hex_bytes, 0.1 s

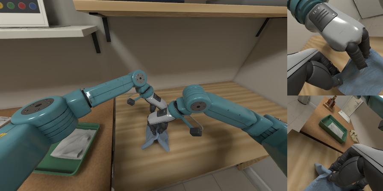R 53 384 232, 0 100 0, -98 0 20, 0, tips 15 35 125, 22 49 125, 2 49 126. L 69 382 311, 0 100 0, -98 0 20, 0, tips 14 -37 125, 20 -51 126, 4 -50 125. Base. Head -12 38. Camera 501, 0 62 79, 100 0 0

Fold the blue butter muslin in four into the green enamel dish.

7FD7FD78A800800800FFF8008008008008008008008008007F8803793800800800FFF800800800800800800800800800800800800800800
